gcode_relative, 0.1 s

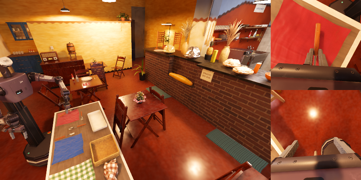R 390 -382 127, 3 -21 -98, -98 -18 0, 110. L 509 105 48, -15 -21 -96, -83 56 1, 15. Base. Camera 1619 -957 1065, -14 86 -49, 99 15 -1

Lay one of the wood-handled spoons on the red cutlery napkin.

T1 G91 G1 X-0.1 Y-0.4 Z0.0
T2 G91 G1 X-3.3 Y-6.0 Z-1.5 A-0.9 B0.2 C-3.6 S9.5
